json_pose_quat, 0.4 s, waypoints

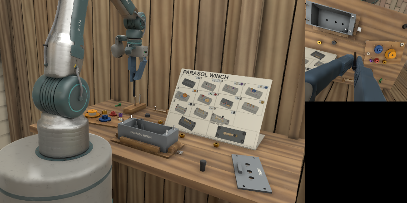R 456 151 232, 1 1 -100, -17 98 1, 9. Base. Camera -350 -740 465, 70 67 -27, 70 -72 4
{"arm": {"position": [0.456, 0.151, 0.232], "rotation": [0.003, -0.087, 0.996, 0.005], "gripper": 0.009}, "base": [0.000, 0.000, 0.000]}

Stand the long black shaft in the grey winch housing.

{"arm": {"position": [0.403, 0.071, 0.216], "rotation": [0.000, -0.087, 0.996, 0.001], "gripper": 0.000}}
